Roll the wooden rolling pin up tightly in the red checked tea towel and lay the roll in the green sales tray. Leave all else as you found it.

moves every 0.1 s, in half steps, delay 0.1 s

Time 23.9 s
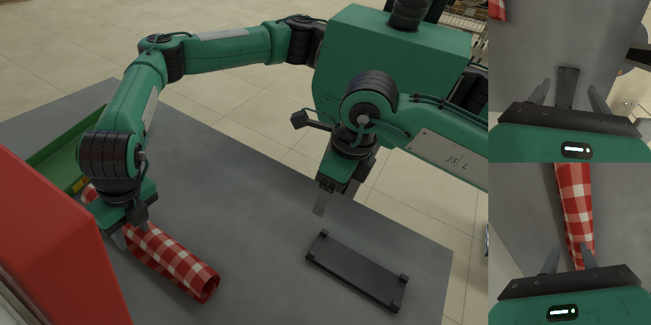C542 R458637337501600501558499581042e462585429 L552609349502600502558497581076e637572315

R476504462
R487482480
R509464513
R532460546
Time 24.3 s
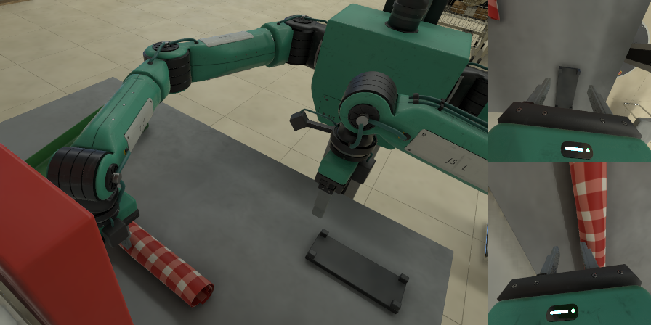C542 R452637329500600501558499581042e467585420 L552610348502600502558497581076e637572315

R547472568e461490566
R554488578e462496571
R551502573
R544510560
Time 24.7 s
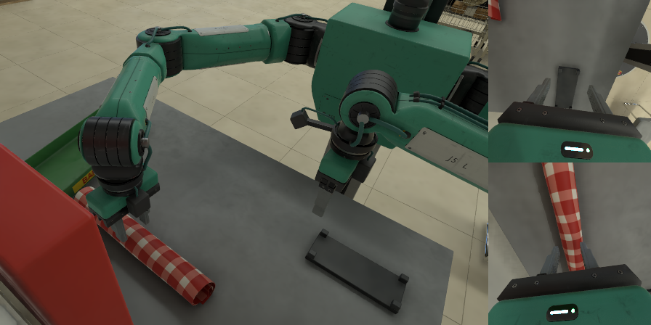C542 R461631342499600500558501581042e459582434 L552609349502600502558497581076e638572315

R527508535
hold
hold
R504498502
